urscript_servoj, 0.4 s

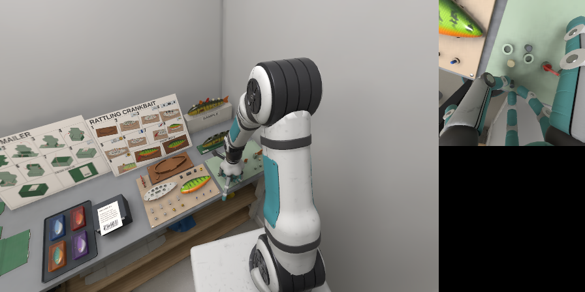R joints 1 28 128 0 25 104, 464 -5 30, 0 0 -100, -25 -97 0, 20, tips 0 -18 147, 112 -36 129, 11 15 147, -10 15 147, -112 -36 130. Torso joints 699. Base. Camera 18 168 814, 63 -16 -76, -25 -97 0
servoj([0.0131, 0.4810, 2.2265, -0.0084, 0.4344, 1.8220])
rq_move(222)
set_thumb([0.000, -0.018, 0.147])
set_index([0.112, -0.036, 0.129])
set_middle([0.011, 0.015, 0.147])
set_ring([-0.010, 0.015, 0.147])
set_little([-0.112, -0.036, 0.130])
set_torso([0.699])
set_base([0.000, 0.000, 0.0000])

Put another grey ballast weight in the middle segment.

servoj([0.0137, 0.5023, 2.2242, -0.0088, 0.4141, 1.8221])
rq_move(224)
set_thumb([0.000, -0.017, 0.147])
set_index([0.112, -0.036, 0.130])
set_middle([0.010, 0.014, 0.147])
set_ring([-0.010, 0.014, 0.147])
set_little([-0.112, -0.037, 0.130])
set_base([0.000, 0.000, -0.0002])
